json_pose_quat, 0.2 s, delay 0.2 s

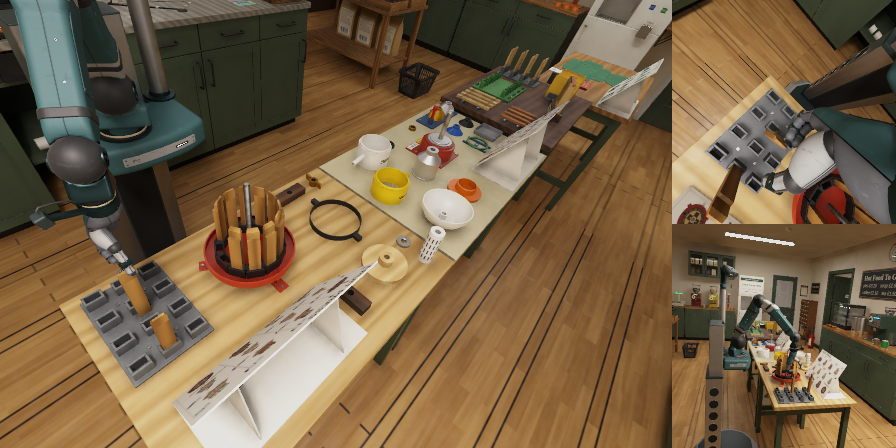R 462 -210 987, 61 0 -80, -80 0 -61, 47, tips 15 15 125, 23 75 101, 5 78 106. Base. Camera 989 -294 1585, -38 59 -71, 75 65 13
{"arm": {"position": [0.462, -0.210, 0.987], "rotation": [0.226, -0.672, 0.668, -0.227], "gripper": 0.047, "thumb": [0.015, 0.015, 0.125], "index": [0.023, 0.075, 0.101], "middle": [0.005, 0.078, 0.106]}, "base": [0.000, 0.000, 0.000]}

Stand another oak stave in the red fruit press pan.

{"arm": {"position": [0.462, -0.212, 0.987], "rotation": [0.219, -0.655, 0.686, -0.228], "thumb": [0.015, 0.015, 0.124]}}
